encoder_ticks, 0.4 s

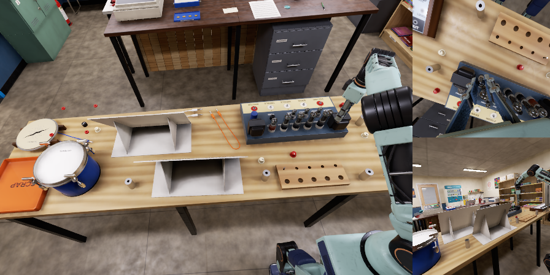R joints -28 46 -58 85 39 71 108, 573 -80 193, -1 -1 -100, -61 80 -1, 19. Torso joints 392. Base. Camera -17 503 945, 57 2 -82, -5 -100 -6
1732,2573,1391,3019,2497,2854,3273,19,392,0,0,2048

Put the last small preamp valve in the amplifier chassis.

1916,2713,1464,2677,2522,2975,3281,10,391,0,0,2048
